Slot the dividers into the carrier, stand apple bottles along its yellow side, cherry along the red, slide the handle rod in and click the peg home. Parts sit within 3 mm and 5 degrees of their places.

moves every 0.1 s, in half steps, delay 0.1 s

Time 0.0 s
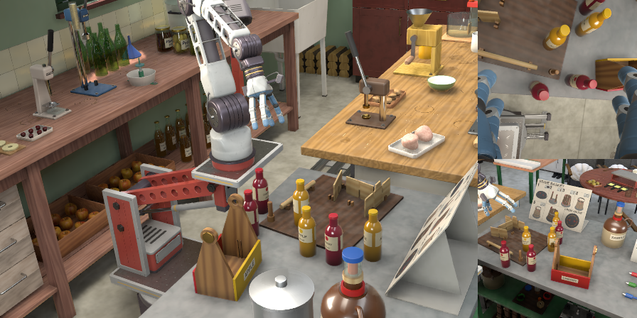C526 R505697709520589459464468413126t518426647i518574647m482574647r482426647e448616815

hold
B500505500
B500518500
B500534501
B500542501
B500538500
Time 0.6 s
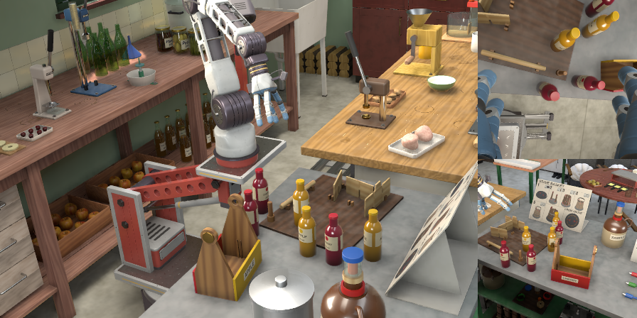C526 R512697720520589459464468413126t518426647i518574647m482574647r482426647e454616825

B501524500
hold
hold
hold
hold
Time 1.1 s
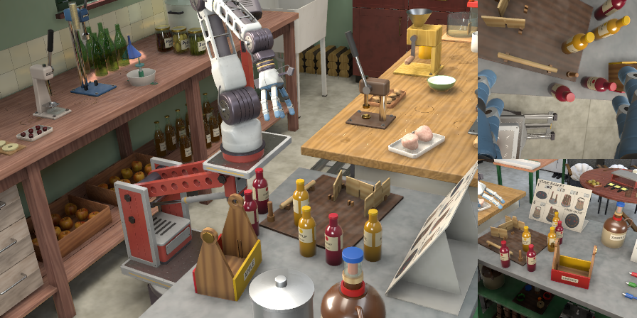C526 R515697724520589459464468413126t518426647i518574647m482574647r482426647e458616830

hold
hold
R512506495501496503500t500503500i500497500m500497500r500503500
R523510490501492507500t500507500i500494500m500494500r500506500
R527512487501490507500t500509500i500491500m500491500r500509500
R526512489501488507500t500510500i500490500m500490500r500510500
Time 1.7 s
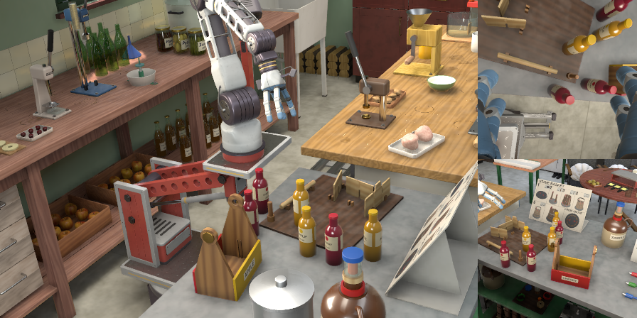C526 R518699723518590460468467411121t518432647i518569647m482569647r482431647e458614824

R532514487500488509500t500509500i500490500m500490500r500510500
R537516486500486509500t500507500i500490500m500490500r500510500
R538518484502486510500t500505500i500489500m500489500r500511500
R536518483502486510500t500505500i500489500m500489500r500511500
R538518484502484510500t500506500i500489500m500489500r500511500
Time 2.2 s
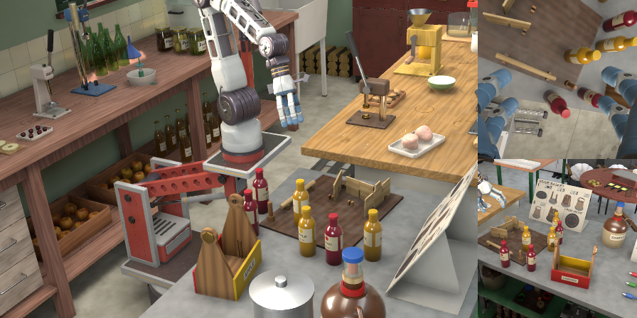C526 R527703719515592463482466408092t518444647i518552647m482552647r482448647e464609810

R538518484502484510500t500507500i500489500m500489500r500511500
R539518482503484508500t500508500i500489500m500489500r500511500
R538518484503484508500t500508500i500489500m500489500r500511500
R538518484502484510500t500509500i500489500m500489500r500511500
R538520484502486510500t500509500i500489500m500489500r500511500
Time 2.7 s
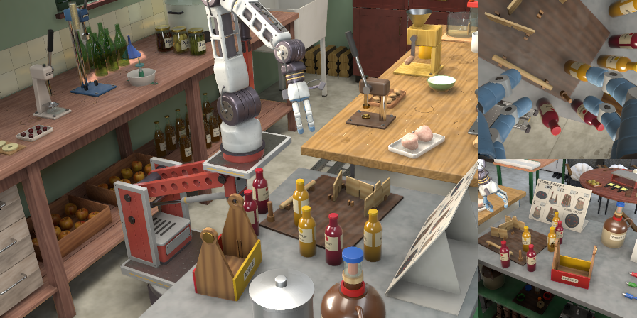C526 R537708715512594467499467406063t518456647i518535647m482535647r482465647e473606797

R539518482503486508500t500509500i500488500m500488500r500512500
R538518484503484508500t500509500i500488500m500488500r500512500
R538518484503484508500t500510500i500492500m500492500r500508500
R538520484503484508500t500511499i500494499m500494499r500506499
R538520484503484508500t500511499i500496499m500496499r500504499
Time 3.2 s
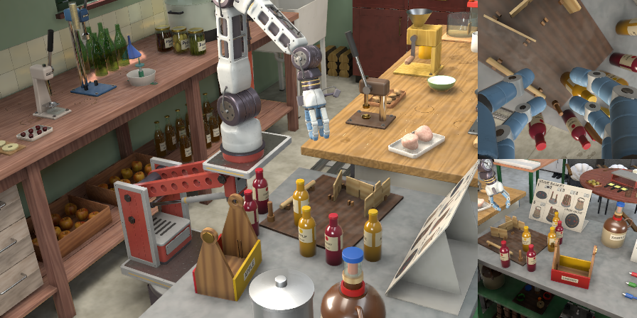C526 R547713711508595471515470406032t518471647i518520647m482520647r482480647e485606786

R538518484503484508500t500511500
R536518483503484508500t500507498i500487496m500487496r500513496
R536520483504484509500t500499500i500499500m500499500r500501500
R538522484504484509500t500501500
R538522484503484508500t500508498i500492497m500492497r500508497
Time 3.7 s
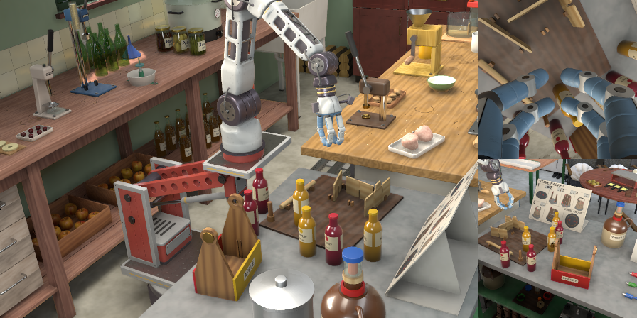C526 R557719706504597475532475409015t518482646i518512645m482512645r482488645e496608775

R537520486503484506500t500519492i500475488m500475488r500525488
R535520485503484506500t500499501i500503501m500503501r500497501
R535522485503484506500i500512505m500510504r500490504
R535522485503484506500
R535524485505484507500
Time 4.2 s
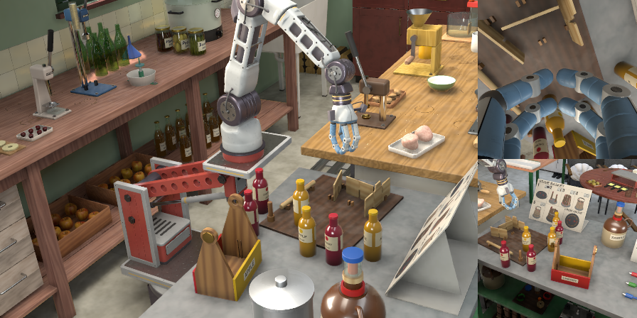C526 R567725702501598479547481414011t518485646i518513646m482513646r482487646e507612767

R535524485504484509500
R535528485503484506500
R532528487503484506500
R530530486503484506500
R530530486505484507500
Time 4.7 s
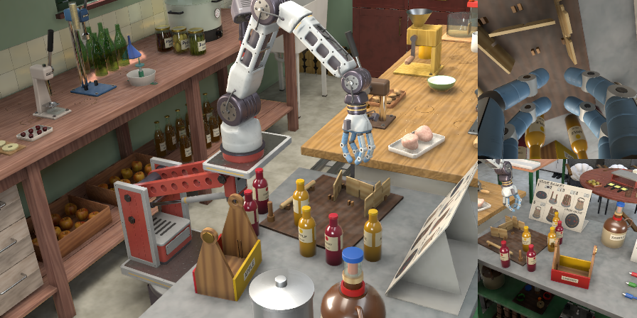C526 R576732698497598483560488421016t518484647i518516647m482515647r482485647e518618759

R527534487505484507500
R526538489504484505500
R526538489504484505500
R523536490504484505500
R518532491504488505500
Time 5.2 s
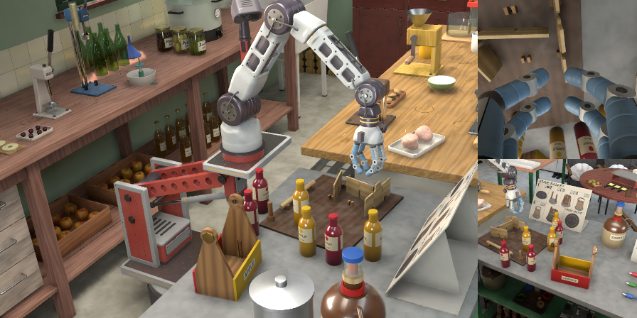C526 R583742695494599487572496431016t518484647i518516647m482515647r482485647e528625752

R513526493503490504500
R512524495503490504500
R509522496503492504500
R505514498502496501500
hold
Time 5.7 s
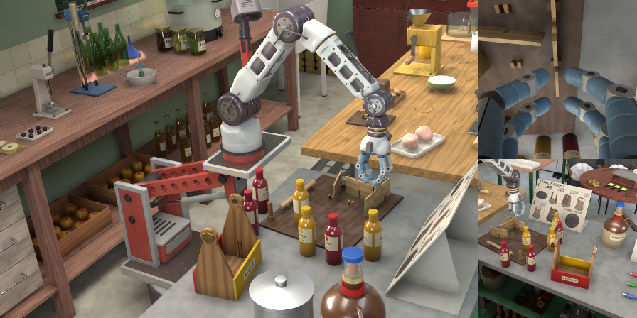C526 R586748694491599489578500437016t518484647i518516647m482515647r482485647e532629748

R500500500
hold
R498504499
R496520498
R495540497501500503500
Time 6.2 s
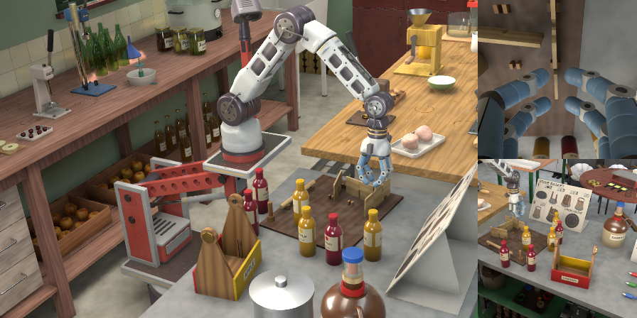C526 R586749693492599489578500438016t518484647i518516647m482515647r482485647e533630748

R495550497
R497550496t500502500i500498500m500498500r500502500
R498540499t500505500i500495500m500495500r500505500
R500528500i500495500
R500512500t500505500i500494500m500495500r500505500
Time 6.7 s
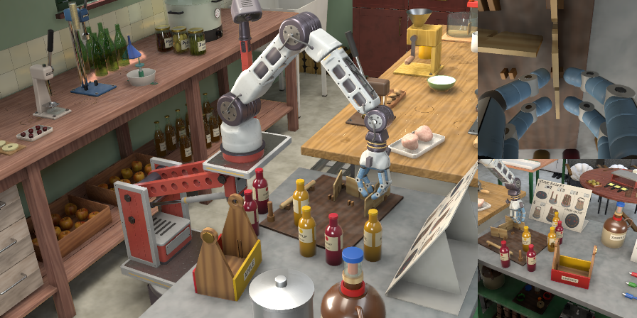C526 R585761693490599490578501438009t518487647i518513647m482513647r482487647e537635744

Rt500505500i500494500m500495500r500505500
R500500500t500505500i500494500m500495500r500505500
Rt500501499i500498499m500498499r500502499
R500496500t500505497i500492495m500493496r500507496
R500474500t500509495i500486492m500487493r500513493
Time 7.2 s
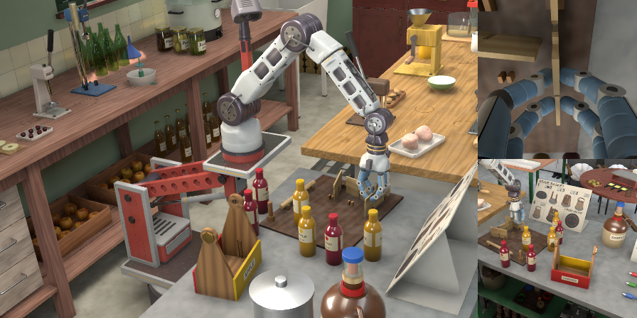C526 R585762693490599490578501438001t518491646i518508647m482509647r482491647e537635744

R500446500t500512495i500483492m500484492r500517492
R500418500t500511495r500516493
R500402500
R500394500
R498396499
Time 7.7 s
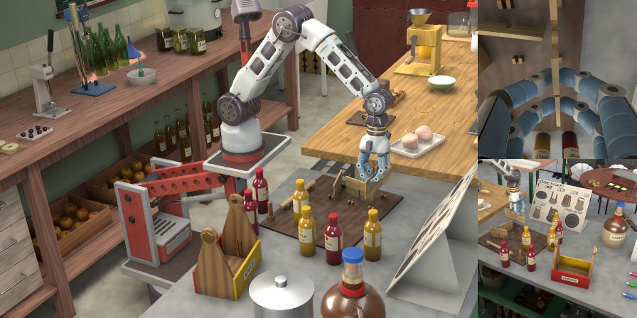C526 R585740693491599489578501438000t518492646i518508646m482508646r482492646e529626750

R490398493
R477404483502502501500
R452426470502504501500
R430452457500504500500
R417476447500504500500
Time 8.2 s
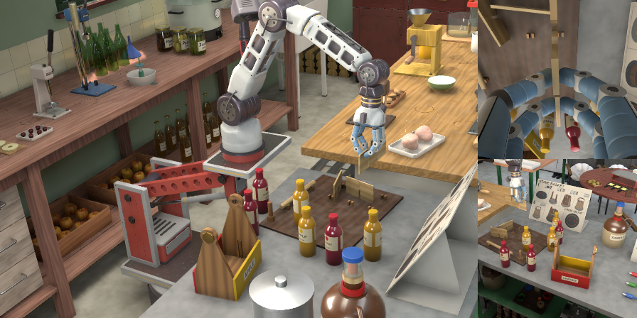C526 R576718687490599490577501436000t518492646i518508646m482508646r482492646e518619754

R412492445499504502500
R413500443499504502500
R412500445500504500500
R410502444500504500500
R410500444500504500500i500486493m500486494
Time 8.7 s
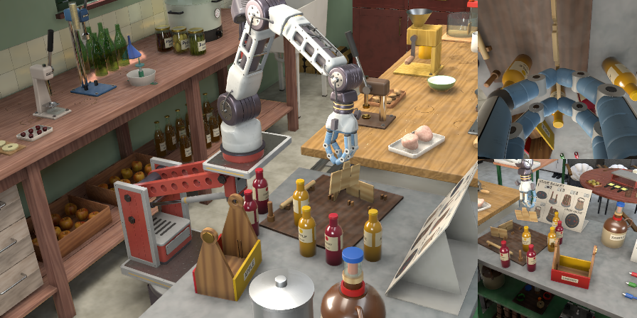C526 R552717672490599491574501433000t518494645i518505645m482506645r482495645e508618750

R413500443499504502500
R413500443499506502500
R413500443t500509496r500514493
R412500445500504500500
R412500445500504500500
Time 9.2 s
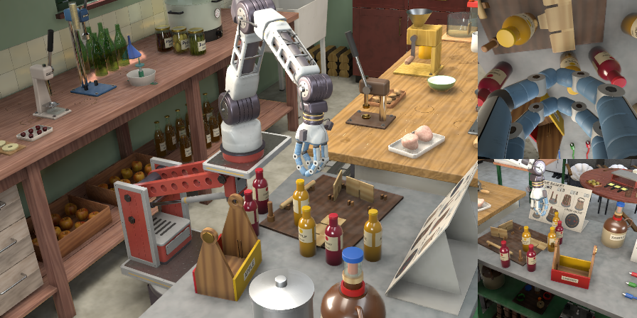C526 R530717658490599491572501431000t518494645i518505645m482505645r482494645e502618744

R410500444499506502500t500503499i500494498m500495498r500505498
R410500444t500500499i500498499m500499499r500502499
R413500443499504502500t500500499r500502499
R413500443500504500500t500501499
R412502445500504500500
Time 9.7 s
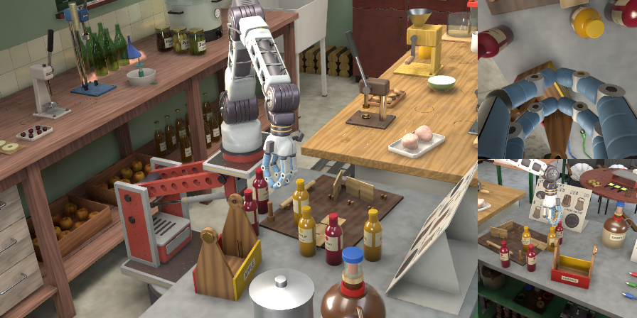C526 R504717641490599492569501427000t518492645i518505646m482507645r482494646e492623734

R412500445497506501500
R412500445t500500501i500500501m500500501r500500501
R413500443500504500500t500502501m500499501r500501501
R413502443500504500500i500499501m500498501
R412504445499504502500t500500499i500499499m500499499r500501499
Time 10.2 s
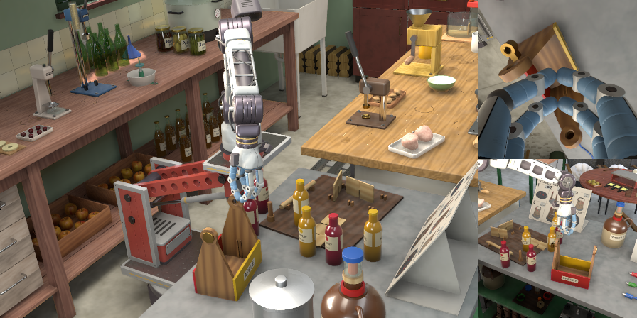C526 R480718626490599492566501425000t518493647i518507647m482507647r482493647e483630722

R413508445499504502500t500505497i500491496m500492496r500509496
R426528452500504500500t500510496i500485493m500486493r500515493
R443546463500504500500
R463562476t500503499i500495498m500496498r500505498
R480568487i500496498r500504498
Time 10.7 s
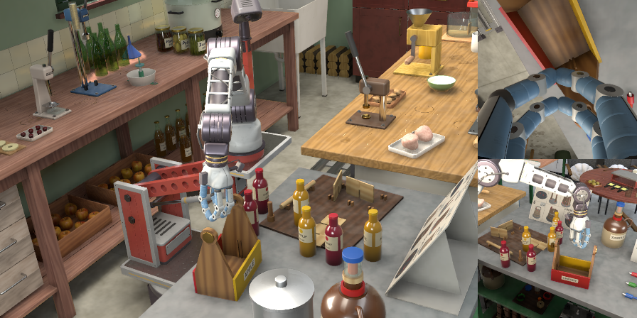C526 R462725615490599493563501422000t518494646i518505646m482506646r482495646e476639713

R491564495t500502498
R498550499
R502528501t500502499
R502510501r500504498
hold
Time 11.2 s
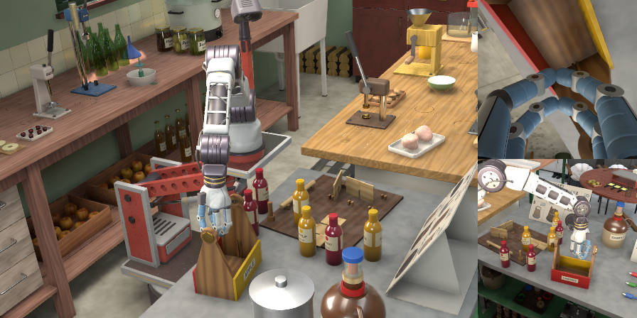C526 R461738614489599493563501423000t518492646i518505646m482507646r482494646e474644708

Rm500496498
R504498500
R523492503
R548486507500498500500m500496499
R574480514500496500500
R590476518503494499500
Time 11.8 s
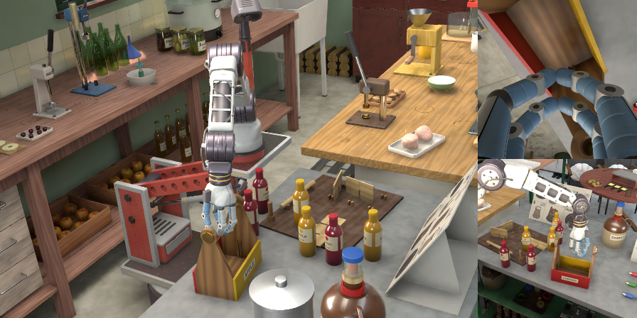C526 R468736615489599492564501423000t518492646i518505646m482507646r482494646e479641711

R595474525503494499500m500496498
R594478531503496499500t500502499i500497499m500497499r500503499
R592478539502494496500t500492501i500508501m500508501r500492501
R589484545504494497500t500473502i500528502m500527502r500472502
R586486552504494497500t500463501i500540501m500539501r500460501
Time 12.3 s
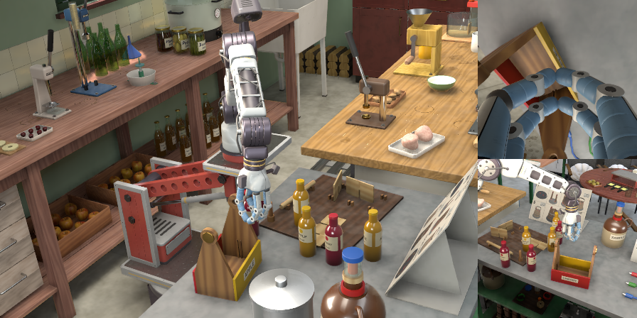C526 R493729624491599494568502427006t518487647i518509647m482511647r482490647e490634718

R584490555504492497500t500471499i500534499m500533499r500467499
R581492561504490497500m500519498
R580496562504490497500i500508499m500507499
R577498565504490497500
R575504569504490497500
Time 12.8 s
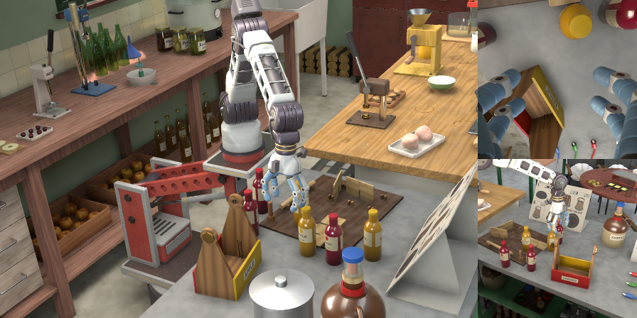C526 R516727640493600496574503433079t518453647i518547647m482548647r482452647e498627728

R575512569502492496500t500501500i500499500m500499500r500501500
R573518568502494496500i500499500
R571526567504494497500
R569534566
R564542567501496498500
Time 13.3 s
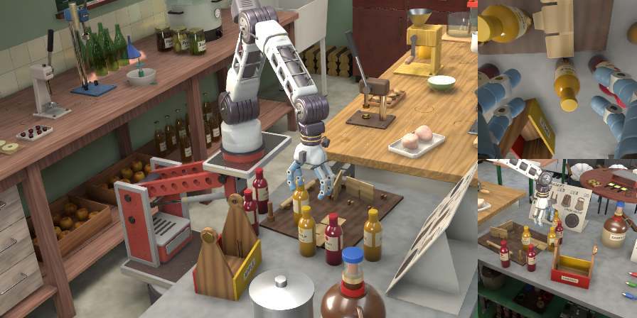C526 R535732658495600497578502438078t518453647i518547647m482547647r482453647e505623737

R557550568501496498500
R550554569504496497500
R544556566504496497500
R535546554501496498500
R525532538
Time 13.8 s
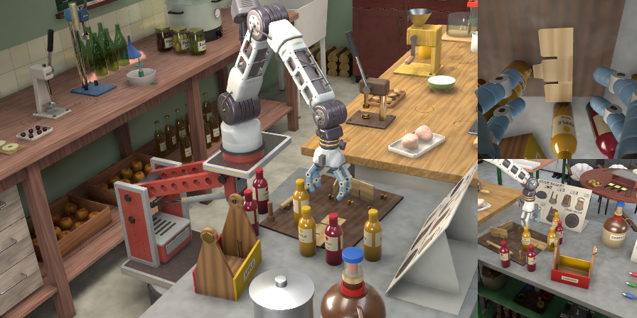C526 R548744675496600499580502440078t518453647i518547647m482547647r482453647e511623740

R512516520
hold
R500500500
hold
R500504500
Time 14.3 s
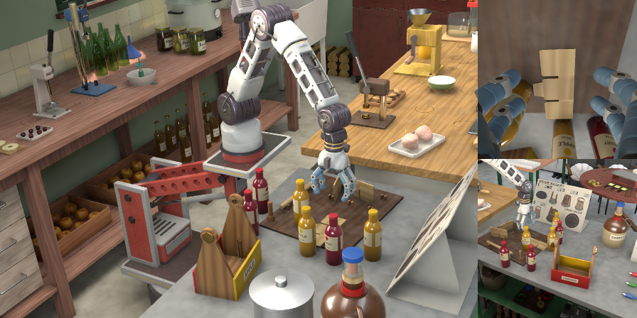C526 R552749680496600498581502441078t518453647i518547647m482547647r482453647e514624741

R498524499
R498548499
R498568499
R498574499
R500572500
